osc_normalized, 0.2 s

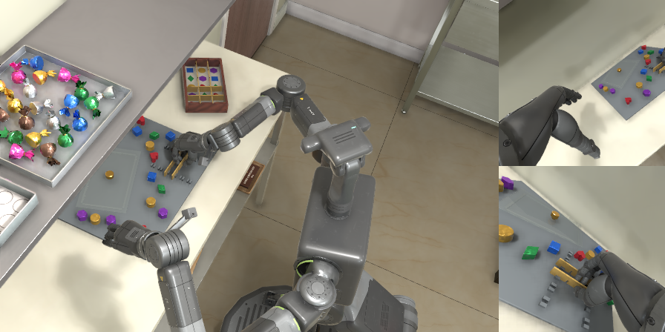R 519 -227 36, 13 -2 -99, 98 -17 13, 7, tips 15 35 124, 24 57 125, 6 57 125, -10 40 66, -21 39 60. L 495 239 267, 6 -17 -98, -94 33 -11, 96, tips 15 12 123, 21 -106 124, 4 -106 125, -13 -107 122, -28 -104 102. Base. Camera 217 907 1495, 5 -63 -77, -96 -24 13

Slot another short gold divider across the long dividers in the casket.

[0.002, 0.003, 0.003, 0.007, 0.045, -0.001, 0.96, 0.001, 0.013, 0.006, 0.000, -0.019, 0.001, -0.001, -0.017, 0.004, 0.000, 0.000, 0.000, 0.000, 0.000, 0.000, 0.000, 0.000, 0.000, 0.000, 0.000, 0.000, -1.00, 0.000, 0.000, 0.000, 0.000, 0.000, 0.000, 0.000, 0.000, 0.000, 0.000, 0.000, 0.000, 0.000, 0.000, 0.000, 0.000, 0.000, 0.000]
